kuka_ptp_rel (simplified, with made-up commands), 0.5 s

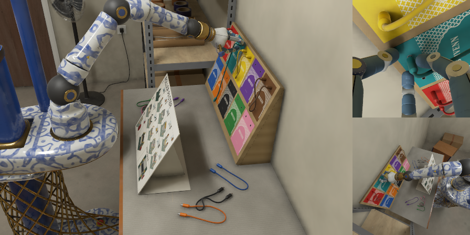R joints -34 41 -14 78 -111 4 5, 776 294 332, 88 23 -42, -42 79 -44, 26, tips 0 -26 148, 12 9 147, -21 6 148. Torso joints 585. Base. Camera 330 -1131 963, 10 81 -57, 99 -12 -1

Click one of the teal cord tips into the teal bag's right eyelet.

PTP_REL {A1 -3.02, A2 0.83, A3 -1.79, A4 -0.03, A5 8.13, A6 5.28, A7 -5.79}
GRIP(21.3)
SET_thumb({thumb_x 0.0, thumb_y 8.4, thumb_z -2.0})
SET_index({index_x 3.1, index_y 0.8, index_z 0.5})
SET_middle({middle_x 3.1, middle_y 2.1, middle_z -1.1})
